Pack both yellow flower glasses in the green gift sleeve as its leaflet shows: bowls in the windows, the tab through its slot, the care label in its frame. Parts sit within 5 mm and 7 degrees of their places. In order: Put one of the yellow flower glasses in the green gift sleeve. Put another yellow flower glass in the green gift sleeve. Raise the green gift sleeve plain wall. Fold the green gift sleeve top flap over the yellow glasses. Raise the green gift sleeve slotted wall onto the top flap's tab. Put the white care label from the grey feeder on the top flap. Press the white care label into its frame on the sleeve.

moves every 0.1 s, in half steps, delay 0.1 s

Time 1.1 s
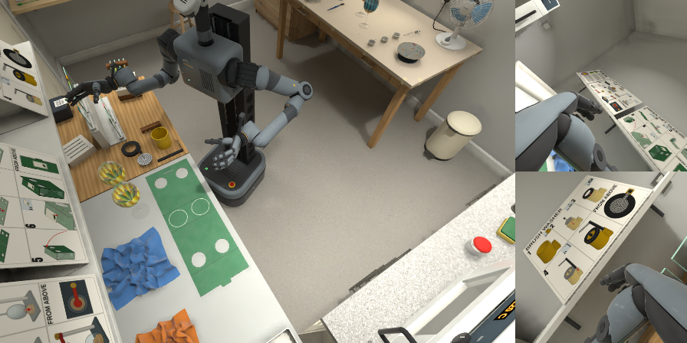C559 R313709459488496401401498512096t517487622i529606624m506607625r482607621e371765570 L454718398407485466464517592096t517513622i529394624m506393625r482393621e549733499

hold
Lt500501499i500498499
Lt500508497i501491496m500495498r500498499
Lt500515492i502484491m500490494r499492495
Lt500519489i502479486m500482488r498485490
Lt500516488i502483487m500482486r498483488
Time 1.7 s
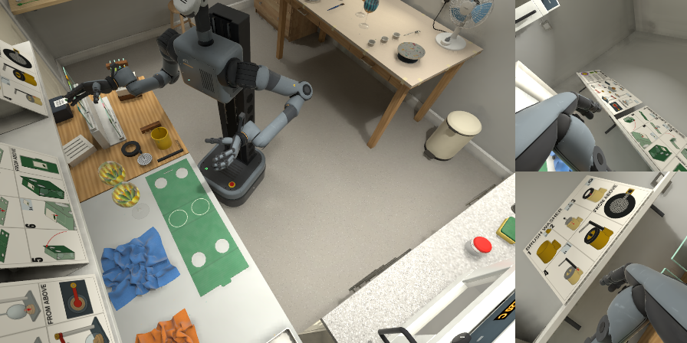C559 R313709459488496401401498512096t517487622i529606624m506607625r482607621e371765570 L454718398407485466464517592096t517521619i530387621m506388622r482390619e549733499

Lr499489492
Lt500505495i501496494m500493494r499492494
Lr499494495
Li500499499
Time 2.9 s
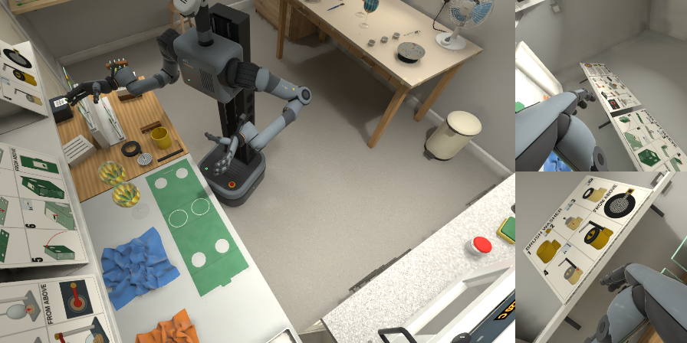C559 R313709459488496401401498512096t517487622i529606624m506607625r482607621e371765570 L451713396408472472470501595096t517537606i532370607m506369607r479369604e548737493

L478454471533524553500e483528442
L488452461541526567500e479526440
L498456451548528576500e477526440
L505464441554528584500e475522438
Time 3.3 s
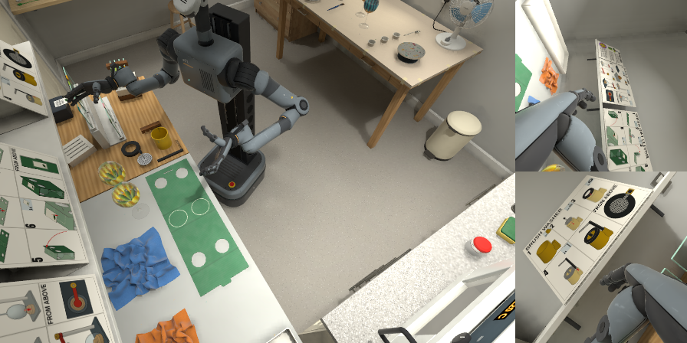C559 R313709459488496401401498512096t517487622i529606624m506607625r482607621e371765570 L447700388424439477499465594096t517537606i532370607m506369607r479369604e543744478

L506472435560528588500e474518437
L501478429564532590500e472512433
L494484424566534593500e470508428
L488492421570534595500e468502426
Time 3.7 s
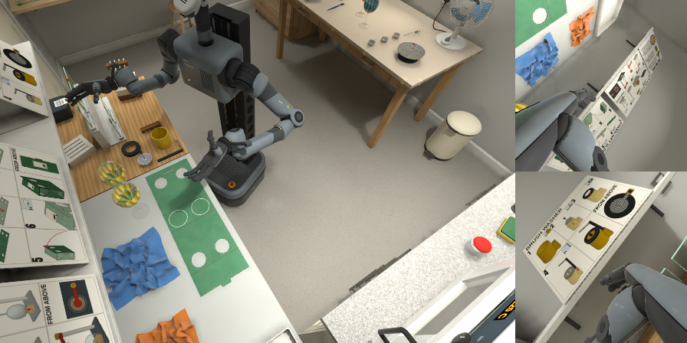C559 R313709459488496401401498512096t517487622i529606624m506607625r482607621e371765570 L448694373467417456551444566096t517537606i532370607m506369607r479369604e536749463

L478502421576536596500e467496424
L467516424580536598500e466492430
L456534433585536598500e467488434
L445548444590534595500e467486440
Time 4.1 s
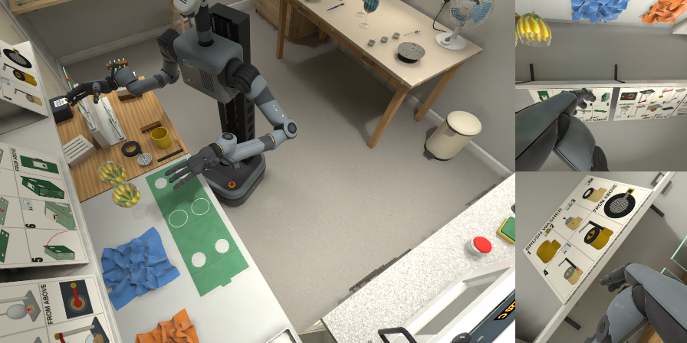C559 R313709459488496401401498512096t517487622i529606624m506607625r482607621e371765570 L445695357501438422592469525096t517537606i532370607m506369607r479369604e529749452

L433558455593530592500e466484443
L423560468595526588500e465482444
L417560480596522583500e467478447
L411558493596518575500e467474450
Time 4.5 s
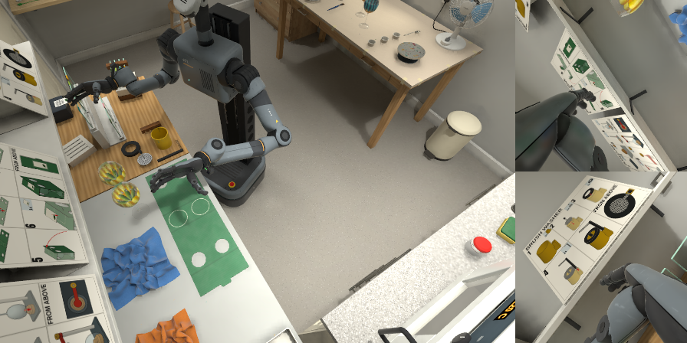C559 R313709459488496401401498512096t517487622i529606624m506607625r482607621e371765570 L428710346499513401593537504096t517537606i532370607m506369607r479369604e519745437

L411554505596514570500e466472453
L413550514594508564500e468472454
L417544520591504556500e468472459
L424538526588500549500e472470463
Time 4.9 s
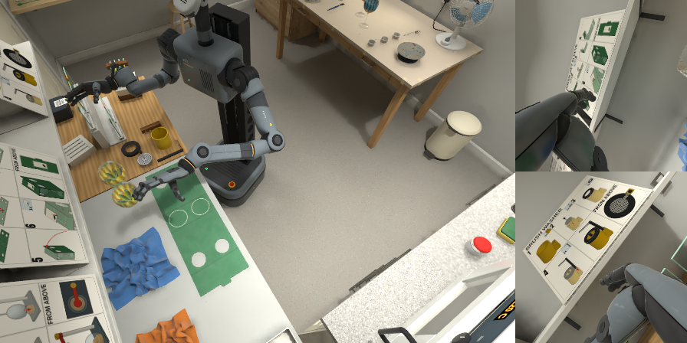C559 R313709459488496401401498512096t517487622i529606624m506607625r482607621e371765570 L408724348470567432566566537096t517537606i532370607m506369607r479369604e511740427

L432532530583496542500e473470468
L439528532578494536500e474472469
L446522531572492528500e477472473
L455518530565490523500e477474477
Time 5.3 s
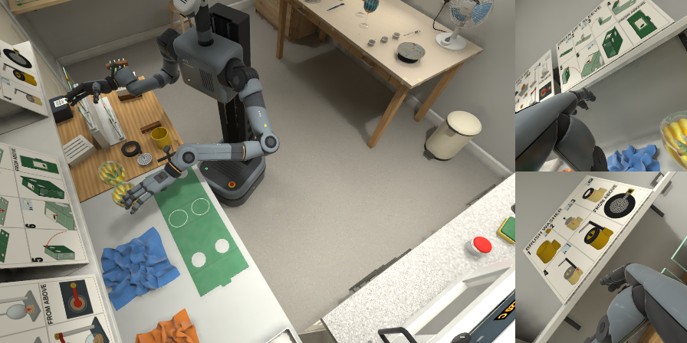C559 R313709459488496401401498512096t517487622i529606624m506607625r482607621e370765570 L393731356449583478545548575096t517537606i532370607m506369607r479369604e505734420

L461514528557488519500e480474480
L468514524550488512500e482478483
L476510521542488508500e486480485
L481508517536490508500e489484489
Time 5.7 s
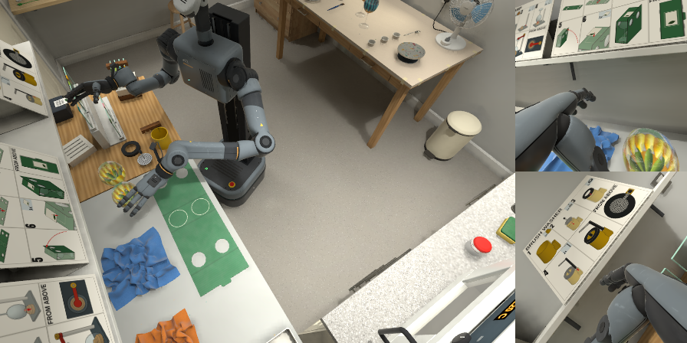C559 R313709459488496401401498512096t517487622i529606624m506607625r482607621e371765570 L385734362440580504535521592096t517537606i532370607m506369607r479369604e502730417

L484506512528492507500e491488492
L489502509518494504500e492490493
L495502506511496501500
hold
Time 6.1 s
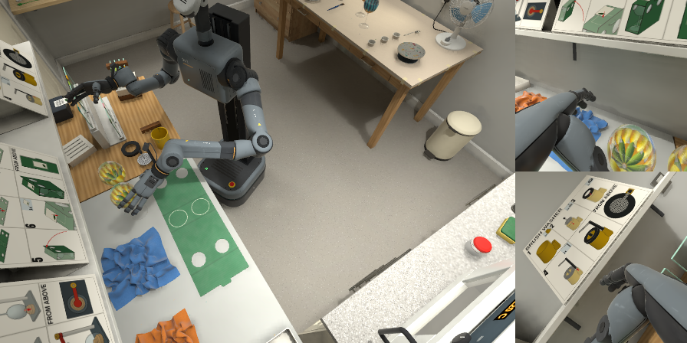C559 R313709459488496401401498512096t517487622i529606624m506607625r482607621e371765570 L381735365436575517528502596096t517537606i532370607m506369607r479369604e500727415

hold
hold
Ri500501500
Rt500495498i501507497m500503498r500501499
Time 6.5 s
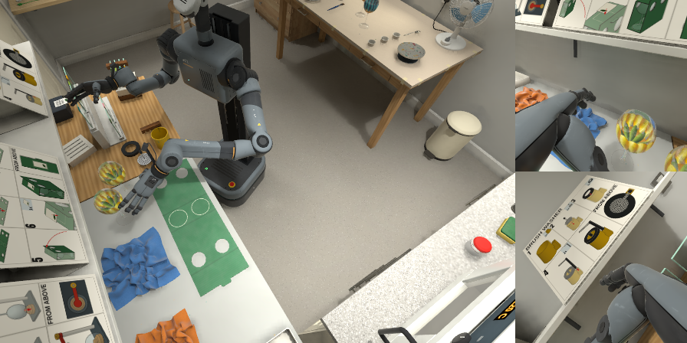C559 R313709459488496401401498512096t517487622i529606624m506607625r482607621e370765570 L381735366435574518527500596096t517537606i532370607m506369607r479369604e499727415

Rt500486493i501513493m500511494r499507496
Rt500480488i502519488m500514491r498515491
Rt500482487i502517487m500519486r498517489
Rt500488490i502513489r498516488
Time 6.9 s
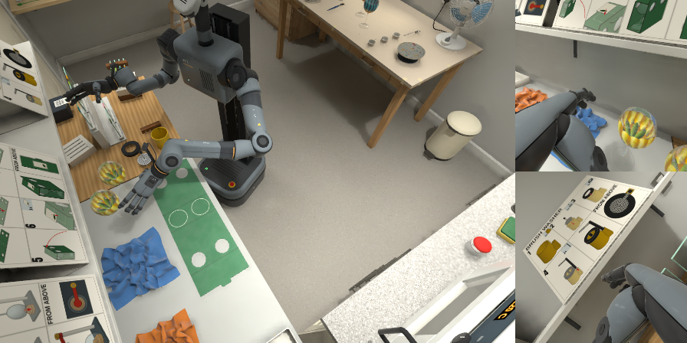C559 R313709459488496401401498512096t517474616i531620617m506619617r481618615e370765570 L381735366435574518527500596096t517537606i532370607m506369607r479369604e499727415

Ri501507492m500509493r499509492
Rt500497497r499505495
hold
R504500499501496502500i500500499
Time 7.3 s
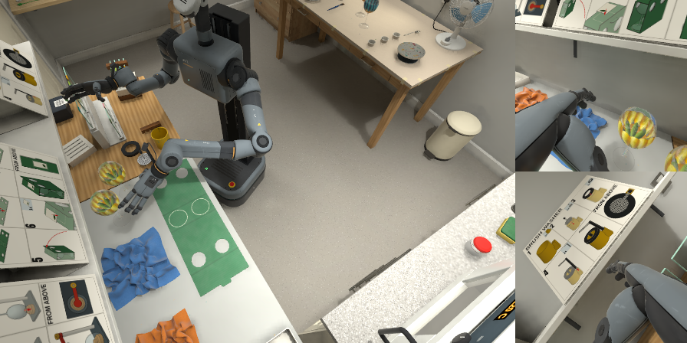C559 R313709459488496401401498512096t517463607i532630607m506631608r480630605e370765570 L381735366435574518527500596096t517537606i532370607m506369607r479369604e499727415

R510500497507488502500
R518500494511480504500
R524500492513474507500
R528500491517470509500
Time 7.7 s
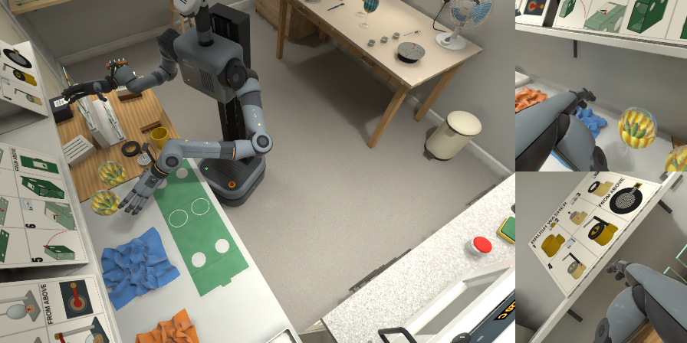C559 R316709458497500400400496503096t517463606i532630606m506631608r480631604e367762575 L381735366435574518527500596096t517537606i532370607m506369607r479369604e499727415

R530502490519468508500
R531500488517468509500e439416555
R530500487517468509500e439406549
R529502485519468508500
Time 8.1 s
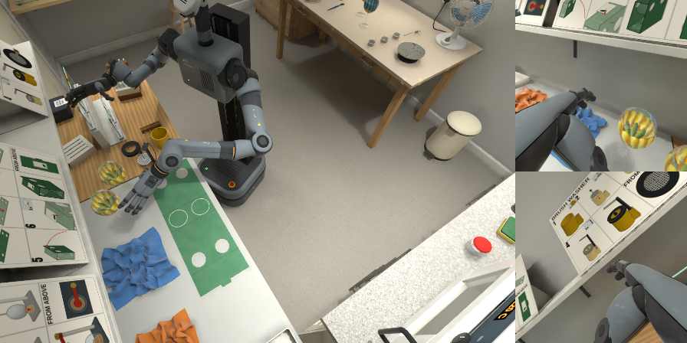C559 R323710456519513403403490479096t517463606i532630606m506631608r480631604e355747586 L381735366435574518527500596096t517537606i532370607m506369607r479369604e499727415

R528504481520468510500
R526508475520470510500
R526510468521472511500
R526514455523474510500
